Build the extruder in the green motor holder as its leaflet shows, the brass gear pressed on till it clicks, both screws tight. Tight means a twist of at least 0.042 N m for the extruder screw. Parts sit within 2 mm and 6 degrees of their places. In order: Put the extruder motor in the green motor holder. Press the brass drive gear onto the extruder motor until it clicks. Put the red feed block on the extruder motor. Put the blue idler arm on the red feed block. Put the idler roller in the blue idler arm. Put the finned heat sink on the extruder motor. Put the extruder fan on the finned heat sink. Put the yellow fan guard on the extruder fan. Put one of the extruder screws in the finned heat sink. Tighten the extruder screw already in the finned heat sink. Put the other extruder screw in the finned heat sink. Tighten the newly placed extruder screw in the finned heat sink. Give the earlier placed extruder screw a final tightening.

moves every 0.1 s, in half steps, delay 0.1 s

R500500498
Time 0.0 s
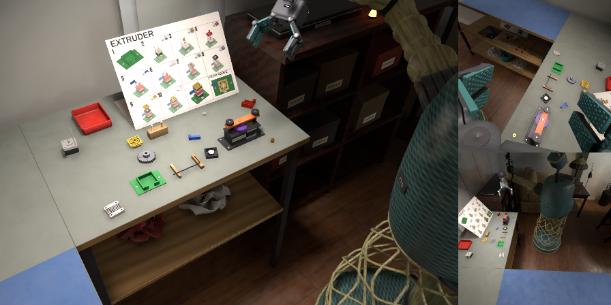C543 R530641498452562438426509567112e647647601

hold
R496498499502500502500
R491498498503500504500
R485500497503500505500
R479500498506502507500
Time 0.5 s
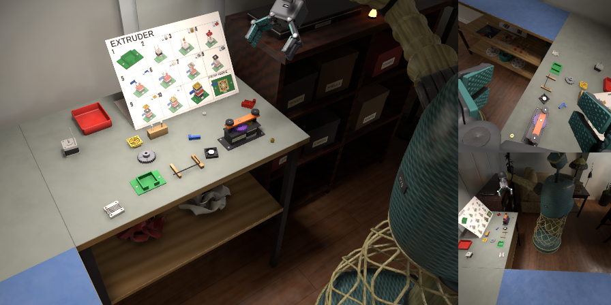C543 R528640498451562439426507567112e646647601

R473500499508502509500
R467500499510502510500
R463498498513502514500
R458496496514500518500
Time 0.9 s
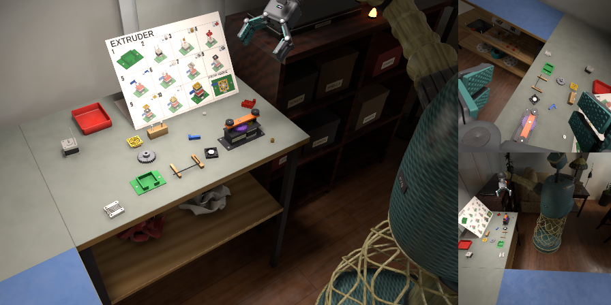C543 R521640498445562445427495568112e642641600

R454496497516500517500e478462494
R451496498516500519500e480454492
R448494495519500523500
R446492495521500524500
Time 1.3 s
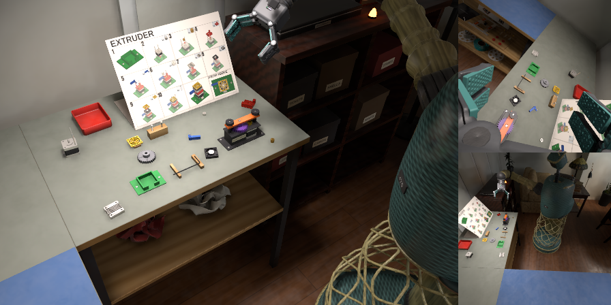C543 R511640498438561451428479566112e639634599

R442490494524498526500e473448487
R441488492526494527500e472444485
R443486490528494529500e472440481
R443484490529492531500e473438479
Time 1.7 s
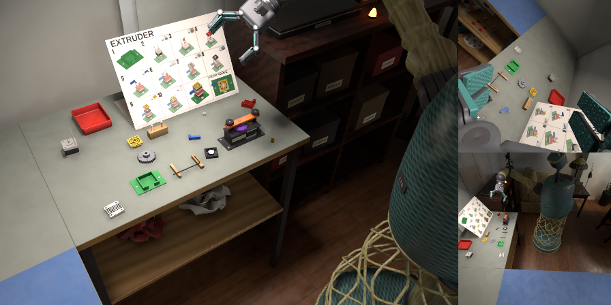C543 R499638497428556459432455558112e633623596

R444482485531490532500e473438477
R445482483533486532500e472436473
R448484478538484533500e471434469
R452484475538482533500e472430465
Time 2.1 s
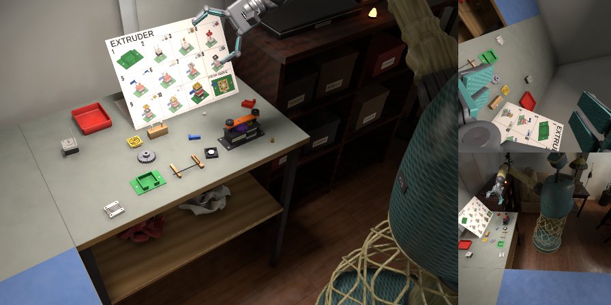C543 R485634493418546465443425534112e625605589

R455484473539480531500e474430463
R461486469541478530500e473430459
R466490466543474530500e474430454
R470494465545472529500e476432452
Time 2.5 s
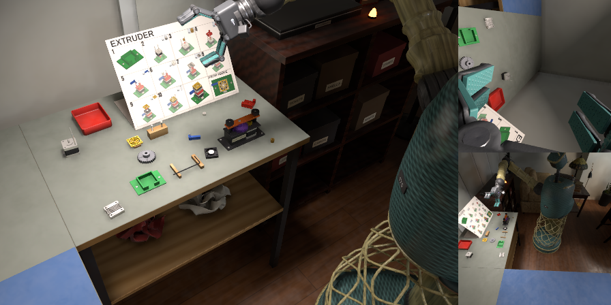C543 R478632488415539464457410504112e620593583

R477500466546472525500e477434450
R482506465546470523500e479434447
R487510466547468521500e482434444
R492516471549466518500e483434440
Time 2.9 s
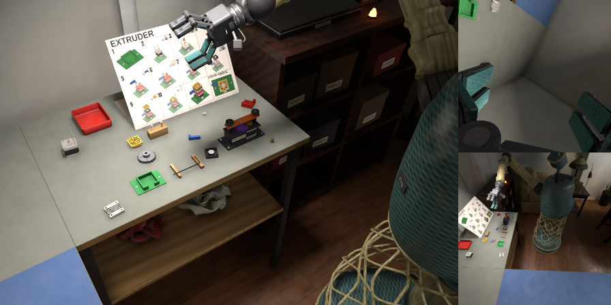C543 R473633480417537457481411459112e614575569

R497522476550466514500
R502528481550466512500
R506532489551466510500
R508534498550466506500
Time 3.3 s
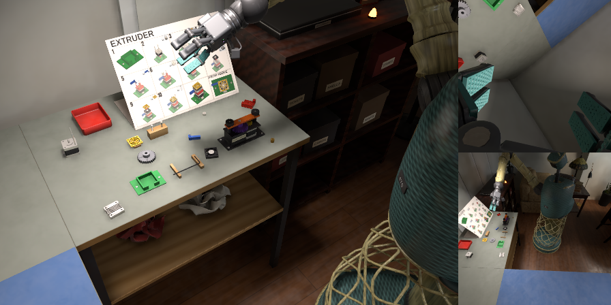C543 R473638477424544452502428430112e612565559

R511536504549466502500e493442428
R515536511549468500500e493450430
R517536523551470498500e495450429
R519534531548472496500e497452427
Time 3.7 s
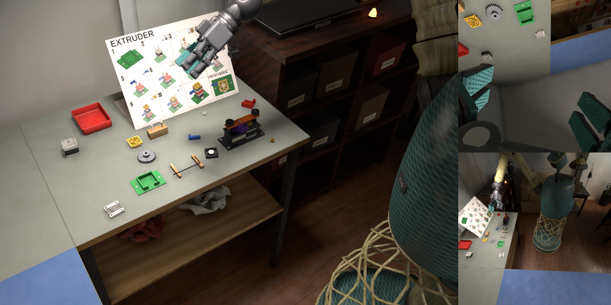C543 R476647480437563455526463411112e610551541

R520532535548474494500e497456427
R519526541545476493500e497460429
R520520547545478491500e500462431
R521516551543480491500
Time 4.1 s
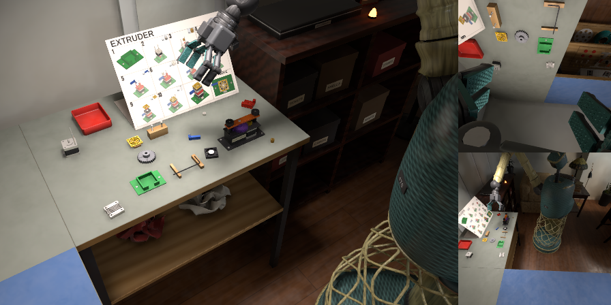C543 R480653488446577466541489409112e609545531

R521512551541482489500
R521506551539484490500e500474441
R519502551534488489500
R519498551531490490500
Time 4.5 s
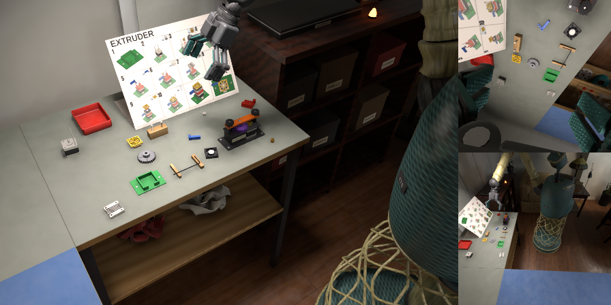C543 R485655500455588484553512416112e610539519

R518496545529490490500e500482453
R516494539527492490500e500486459
R514492536523494491500e500488461
R511492532519496494500e499490465
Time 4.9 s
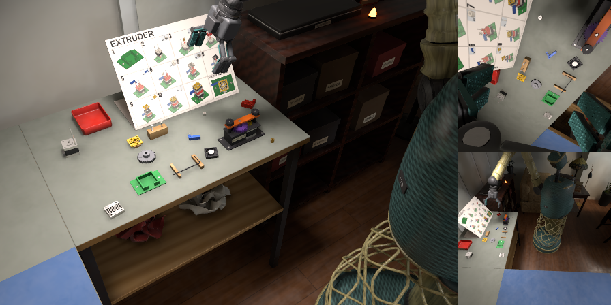C543 R489653511463593501561525425112e611535508

R509492525515496495500e501492473
R508494519513496495500e500494480
R505496513509498496500
R504498507
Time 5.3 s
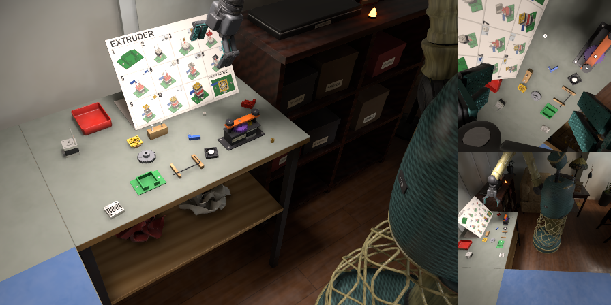C543 R491652516466594508564530429112e611534505

hold
hold
R500498498
hold
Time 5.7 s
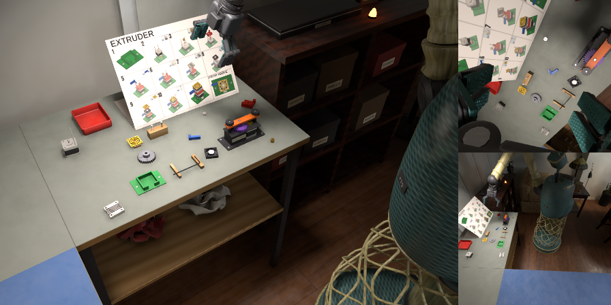C543 R491652516467594509564530429112e611534504

hold
hold
B500500502
B500500507
B500500515
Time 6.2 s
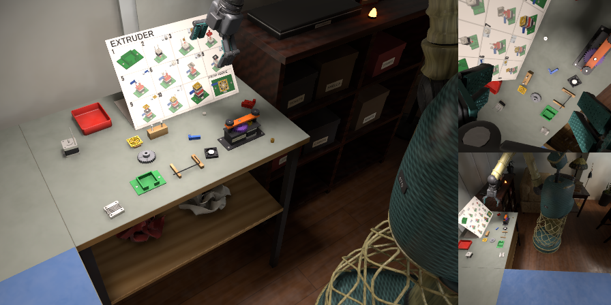C543 R490652515466594509564530430112e610534503

B500500523
R497500496 B500500531
B500500539
R499500496 B500500546
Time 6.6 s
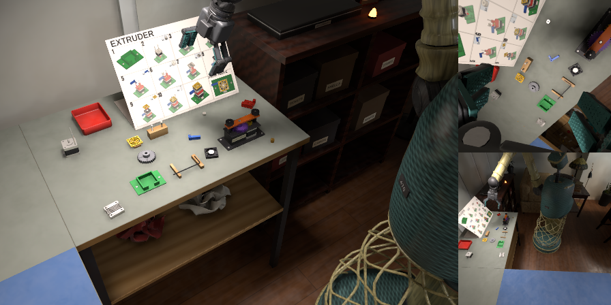C543 R483652502466594506569530435112e605534500

B500500552
B500500558
B500500564
R500498498 B500500569
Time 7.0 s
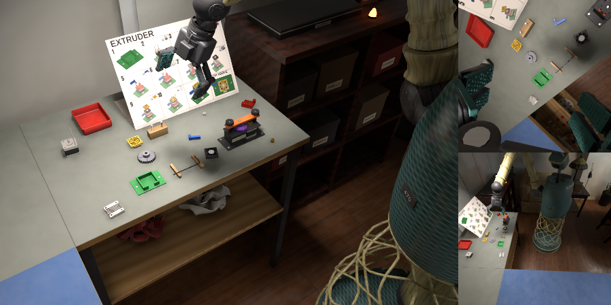C543 R470652467465594500581530449112e588534487

R499498496 B500500573
B500500577
R502500498 B500500580
B500500581
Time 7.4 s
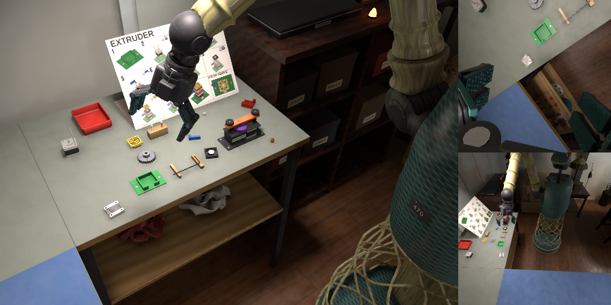C543 R463652428466594493589530466112e577534474

B500500583
B500500584
B500500583
B500500582
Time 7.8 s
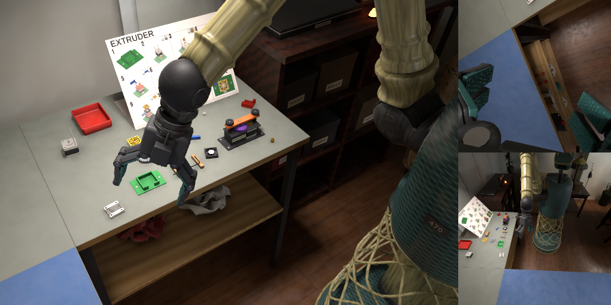C543 R467652373469594484595530492112e562534446

B500500580
B500500577
B500500574
B500500570
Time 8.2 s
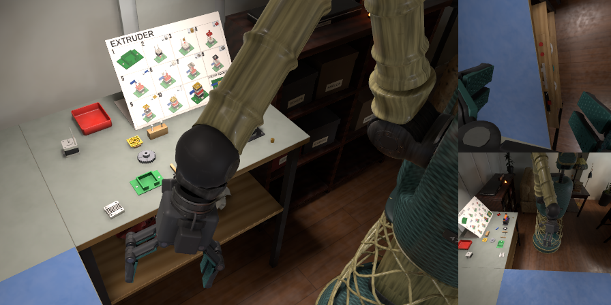C543 R479652334473594478595530512112e558534428

B500500565
B500500560
R500498502 B500500554
B500500547
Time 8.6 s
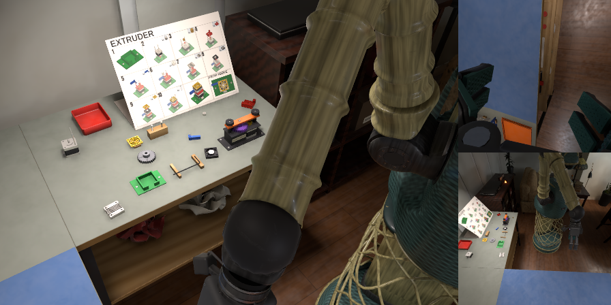C543 R498652301478594473591530530112e558534407

R498500502 B500500540
B500500533
B500500525
R500498502 B500500517
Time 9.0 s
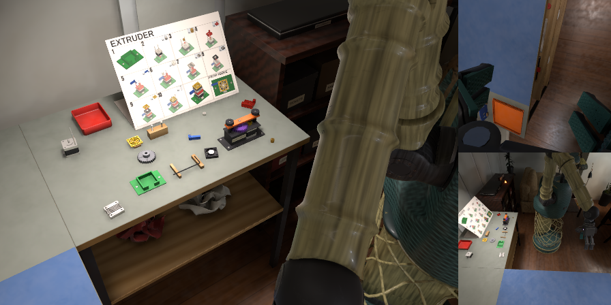C543 R512652283481594471587530540112e559534395

R499498504 B500500509
B503500503
B512500500
B525500499
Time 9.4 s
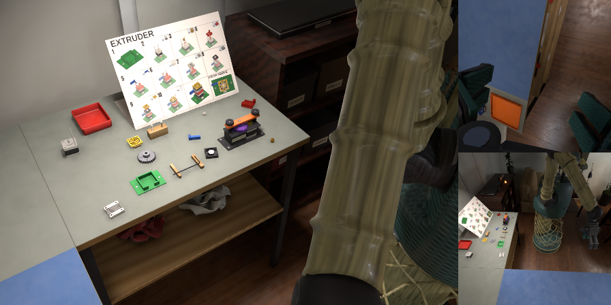C543 R514651279482594470586530542112e559533390

B538500499
B548500499
B555500499
B560500500
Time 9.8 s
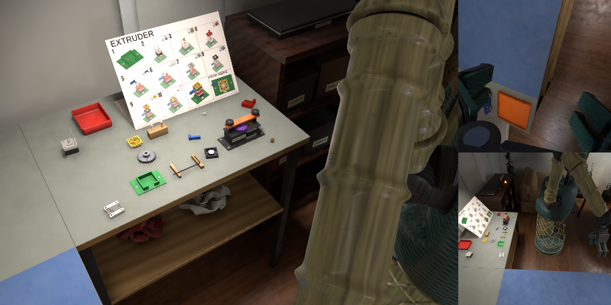C543 R508652263482594470586530542112e554534377

B563500500
B561500500
B556500500
B548500500
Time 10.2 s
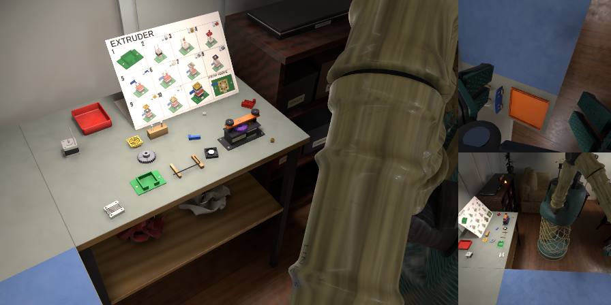C543 R498652235482594471586530542112e543534347

B537500500
B525500500
hold
B503500497
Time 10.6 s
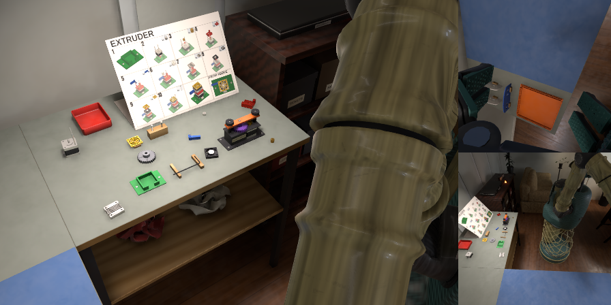C543 R494652225482594471586529542112e539534337

B502500491
B504500484
B505500477
R498500500 B506500469
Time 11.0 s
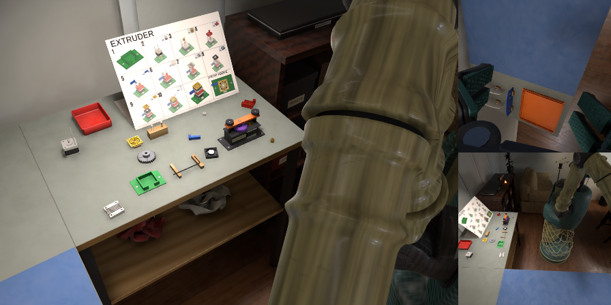C543 R489652229481594471587530539112e538533339

B508500462
R500498502 B510500456
R498502500 B511499450
B513499444
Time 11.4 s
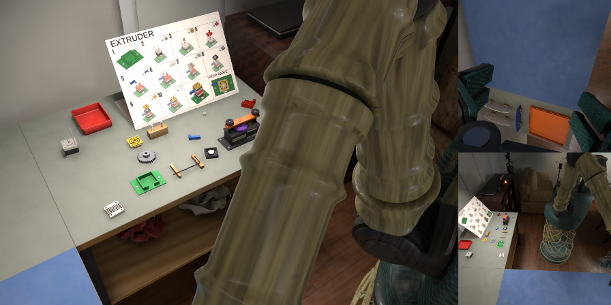C543 R470652247477594474592530527112e534534350

B515499439
B515499434
B516499430
B518499427
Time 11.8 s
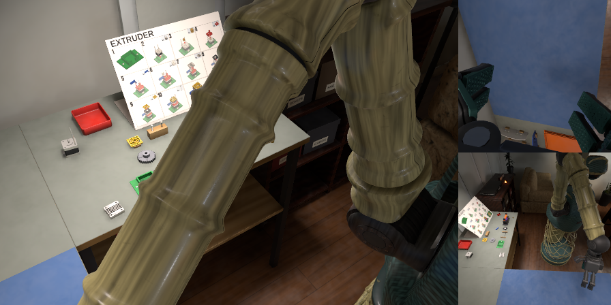C543 R449652277472594479595530508112e531534364

R500500502 B518499423
B519499420
B519498418
R500498500 B519498416
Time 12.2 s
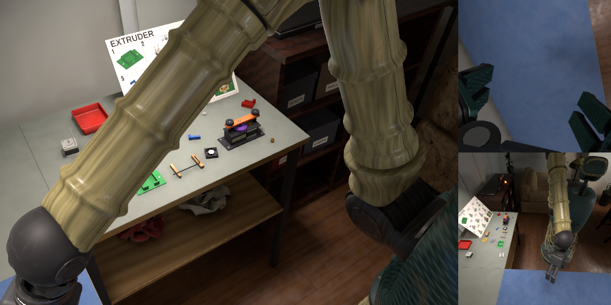C543 R431652317468594486594530485112e532534383

B520498417
B520498417
B520498417
B520498418
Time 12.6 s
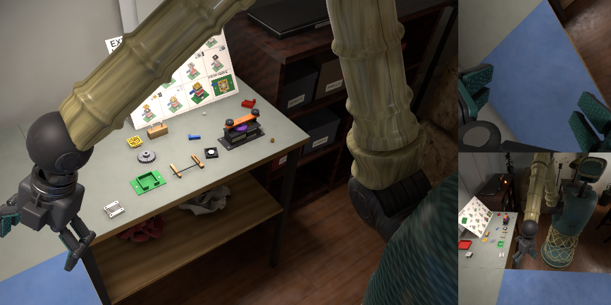C543 R423652364466594495587530462112e537534402

B519498420
B518498422
B517498425
B517498429
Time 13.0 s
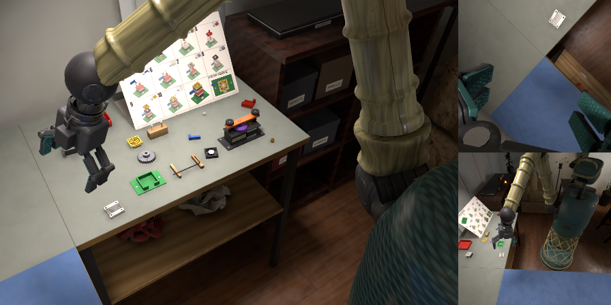C543 R426652403465594502577530444112e544534414

B516499433
B515499438
B514499441
R500498498 B512499446
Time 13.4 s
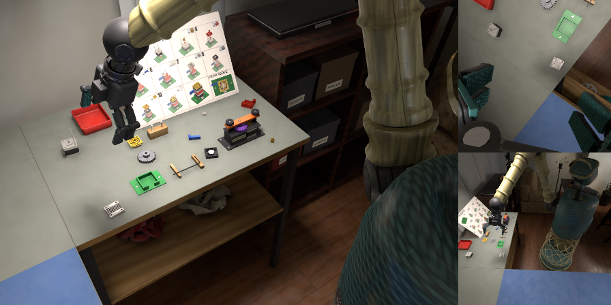C543 R437652442467594509563530428112e556534428

B511499453
R499500496 B509499459
R499500496 B508499466
B506499472
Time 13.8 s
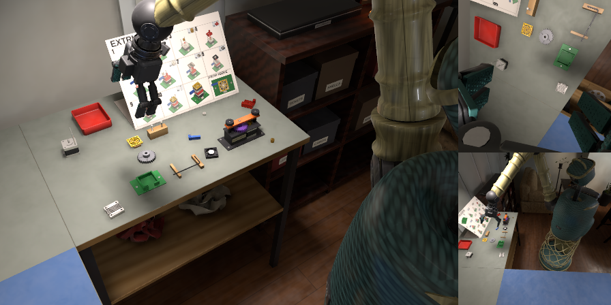C543 R446652460468594513555530422112e562534433

R500498498 B504499479
B503499486
R497498496502500500500
R497500496
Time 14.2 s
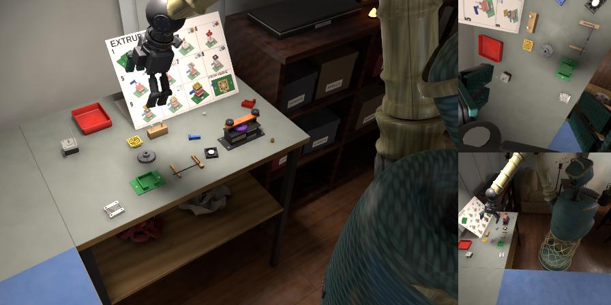C543 R451652469469594515550530419112e566534435

hold
hold
hold
hold
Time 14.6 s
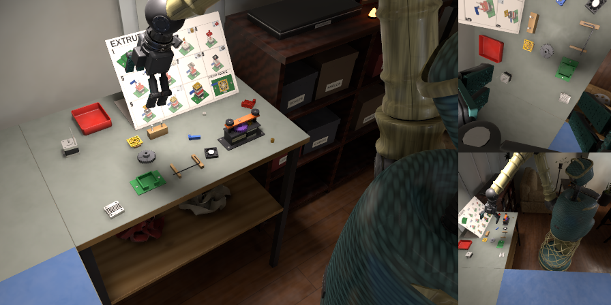C543 R451652469469594516550530419112e566533434

hold
B500500500
R496500501
R486504503
R477508505500502500500
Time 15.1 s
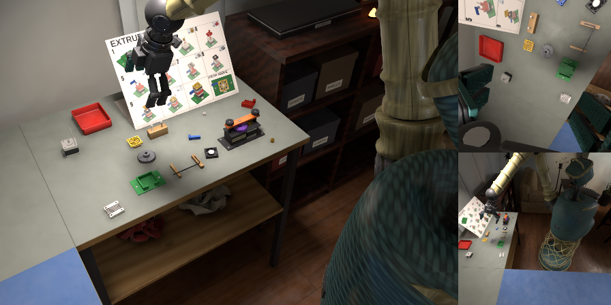C543 R450652469469594516550530419112e566534434

R467512509
R457514511500502502500
R448518515499502504500
R442524516498502502500
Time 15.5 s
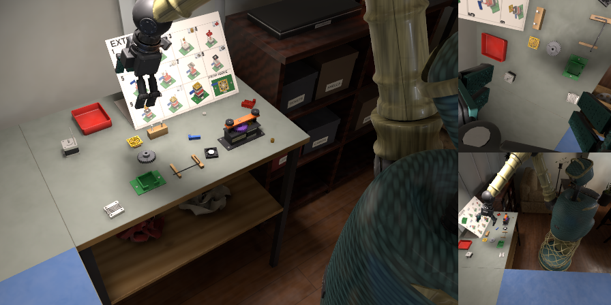C543 R442655471469594516549530418112e559536435

R436528517498504502500
R430532519501504504500
R428536517501504504500
R426540518499504504500
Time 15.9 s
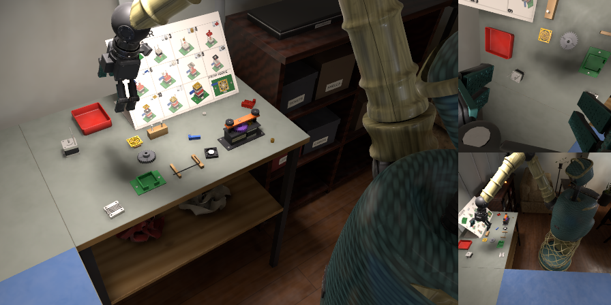C543 R428661476468593516546531417112e546542439

R424544518499504504500
R426546518499504504500
R430548517499504506500
R434548516499504506500
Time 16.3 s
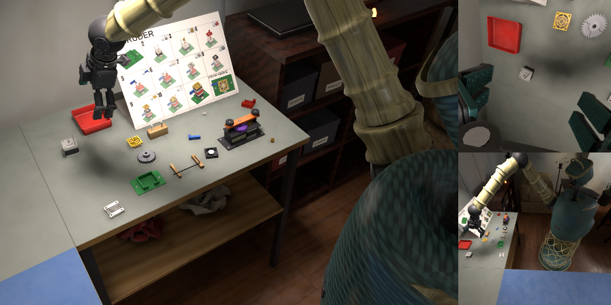C543 R410672480466593516542531415112e526554443

R437548513499504504500
R443548512499502504500
R451544510499502504500
R459538509499504504500
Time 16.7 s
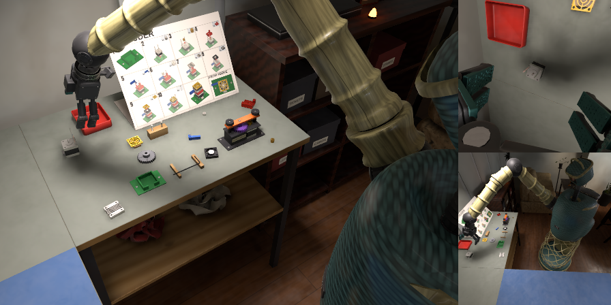C543 R397683483465592516540530413112e515565446

R465534507
R472528504
R482520502500500502500
R490510502
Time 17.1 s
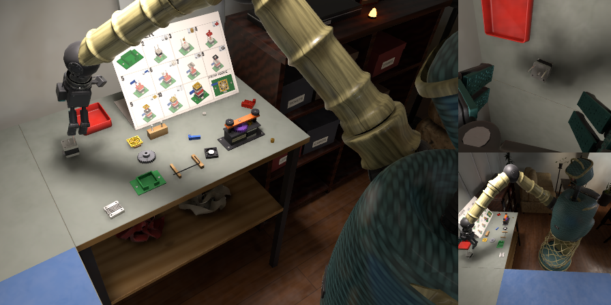C543 R391689485464592516538531413112e508571446

R496504501
R498500500500500502500
hold
hold
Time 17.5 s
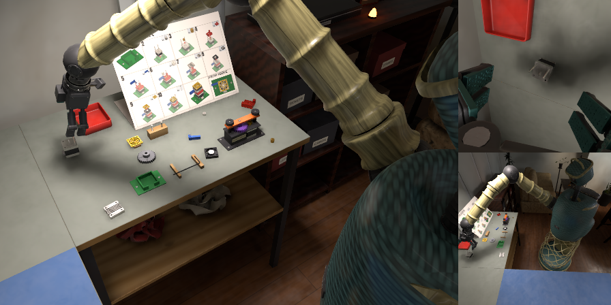C543 R390690485463591516538531413112e508572447

R502498498
hold
R498502498498500498460
R494516501496500493460
R491530504493500485460
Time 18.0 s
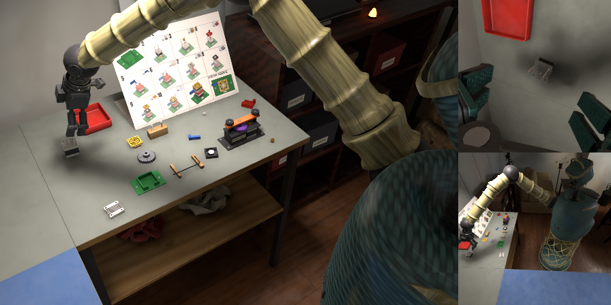C543 R390690485464592516538530413104e507574448

R486540503492500479474
R484542503491500477500
R484544501489500478500
R484544503489500478500
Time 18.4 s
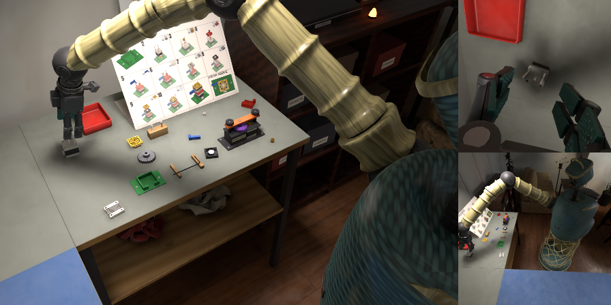C543 R388697486476597510541520411068e501583450

R485546505489500478500
R484546503491500477500
R488546502492500481500
R492544500493500487500
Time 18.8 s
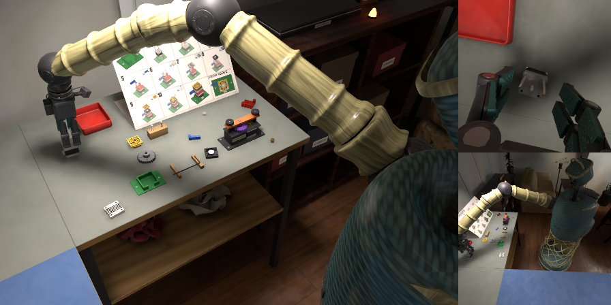C543 R384708487495600502544504410068e490603453

R496540501496500493500
R498530500
R500516498
hold
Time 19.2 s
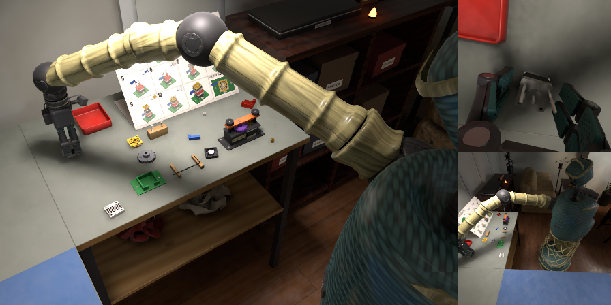C543 R383716487501600499544499410068e487610453

hold
hold
R498498500
R498496500
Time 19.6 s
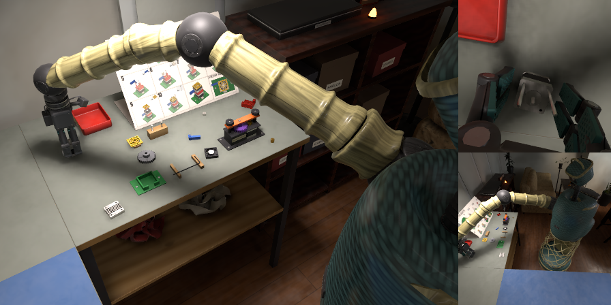C543 R383716487500600499544499410068e487610453

hold
R500496498
hold
hold
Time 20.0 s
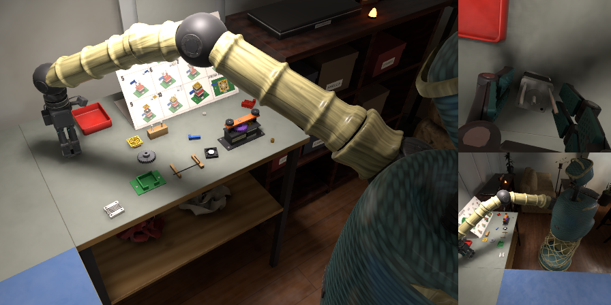C543 R383716487500600499544499410068e487610453

R500500500500500500460
R500500500500500500460
R500500500500500500460
R500500498500500500460
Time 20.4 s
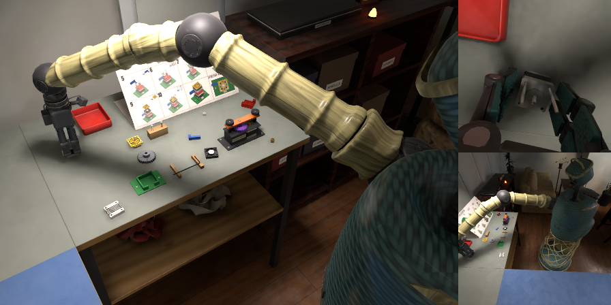C543 R382716487500600499544499410042e487610453

R502500498500500500490
R502500498500500500490
R500500500500500500490
R500500500
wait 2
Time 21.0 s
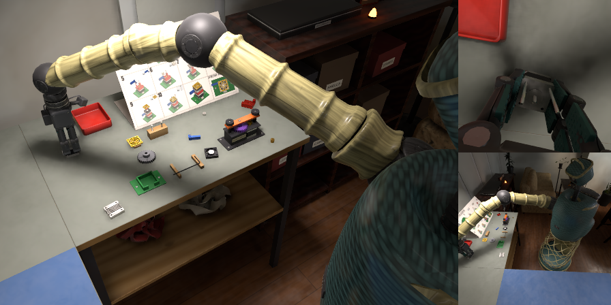C543 R383716487500600499544499410042e487610453

hold
R502478498
R504460497502498502500
R511454494504492507500
R522466487507484513500
R535478480510474518500
